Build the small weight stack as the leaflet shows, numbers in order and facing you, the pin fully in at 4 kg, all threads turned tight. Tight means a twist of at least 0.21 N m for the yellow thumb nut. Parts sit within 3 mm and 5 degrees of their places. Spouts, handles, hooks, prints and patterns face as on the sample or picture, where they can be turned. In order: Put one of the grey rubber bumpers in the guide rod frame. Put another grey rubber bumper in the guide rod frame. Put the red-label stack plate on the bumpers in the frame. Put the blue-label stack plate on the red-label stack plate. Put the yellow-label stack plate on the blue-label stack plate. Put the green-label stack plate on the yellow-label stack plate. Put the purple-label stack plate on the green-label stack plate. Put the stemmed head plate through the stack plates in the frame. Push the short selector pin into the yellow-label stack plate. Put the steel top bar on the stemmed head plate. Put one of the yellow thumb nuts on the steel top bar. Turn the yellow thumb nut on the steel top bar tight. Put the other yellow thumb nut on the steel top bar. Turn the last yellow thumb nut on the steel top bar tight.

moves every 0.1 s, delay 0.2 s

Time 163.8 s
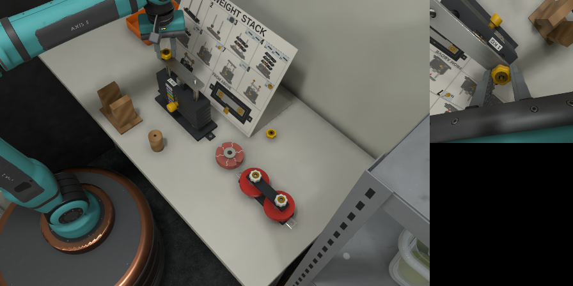C558 R471698440500600500400500506028

R499501499500570501500
R499501499500570501500
R499501499500570501500
R499501499499570500500
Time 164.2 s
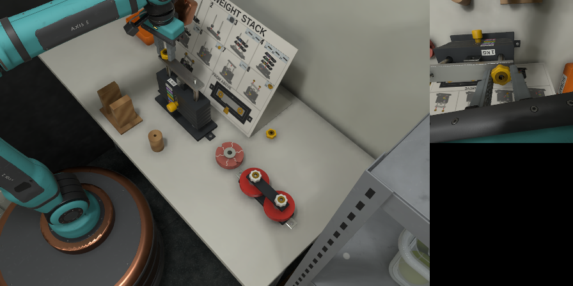C558 R471698440499600500436499577028

R499501499499570500500
R499501499499570500500
R499501499499570500500
R499501499499570501500
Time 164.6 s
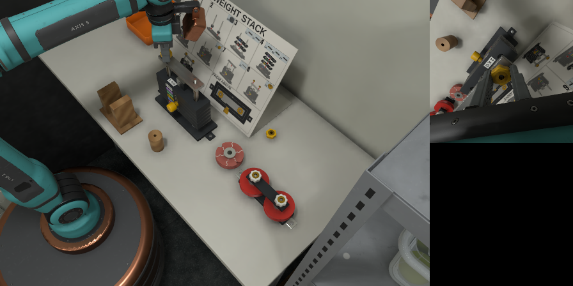C558 R470698441499600501512499599028

R499501499499570501500
R499501499499570501500
R499501499499569501500
R499501499499569501500
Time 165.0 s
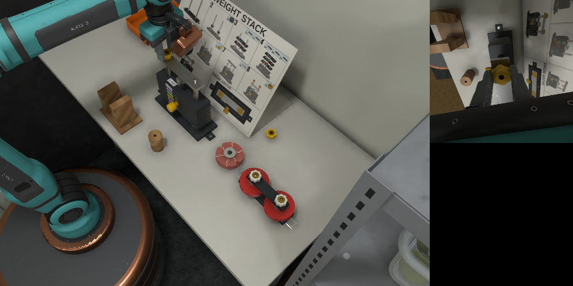C558 R471698441500600501581500559028

R499501499499569501500
R499501499499570501500
R499501499500568501500
R499501499500558501500
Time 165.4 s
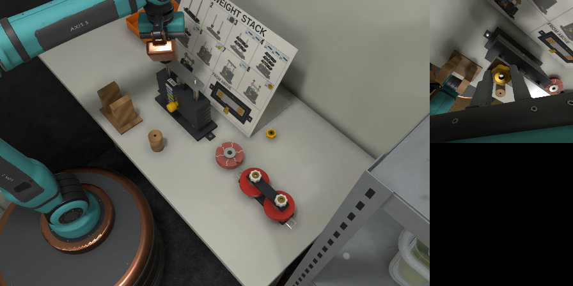C558 R471698441500600500598500482028

R499501499500544501500
R499501499500526501500
hold
hold
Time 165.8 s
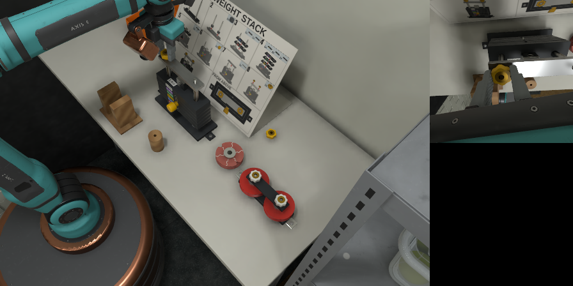C558 R471698441500600500573500431028

hold
hold
R499501499500500500515
hold
hold
